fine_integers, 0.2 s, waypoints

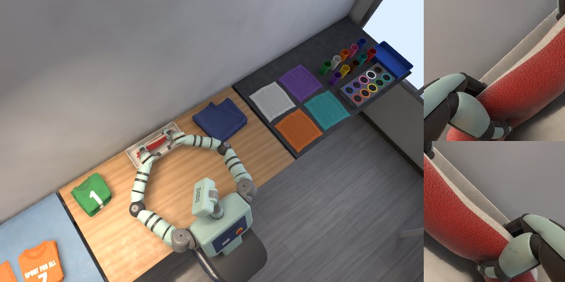R 761 -76 819, 16 11 -98, 99 4 16, 21, tips 13 22 105, 18 56 105, 3 57 106. L 762 89 821, 16 -11 -98, -99 3 -16, 23, tips 12 -20 105, 18 -56 105, 3 -56 105. Base. Camera -7 260 2662, 28 -28 -92, -61 -79 5
76133,-7561,81907,21349,22307,2900,2131,1297,2231,10483,1812,5592,10537,326,5653,10562,76170,8950,82133,-21361,22299,-2963,2289,1239,-2042,10477,1812,-5565,10496,338,-5617,10500,0,0,0

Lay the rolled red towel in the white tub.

75695,-7473,81307,21529,22659,2285,1969,1301,2335,10470,1814,5561,10510,328,5648,10562,75731,9038,81533,-21644,22530,-2319,1924,1245,-2197,10458,1806,-5442,10456,339,-5515,10411,80,-33,-1
